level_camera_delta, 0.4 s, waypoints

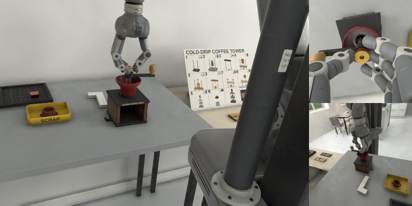R -58 289 890, 0 100 0, -98 0 -21, 20, tips 0 -20 175, 30 12 175, 0 24 178, -30 12 175. Camera 491, 4 43 90, 100 -9 0

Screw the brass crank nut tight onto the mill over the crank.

R497500498500594500485t500505498i500505502m500492498r500505502
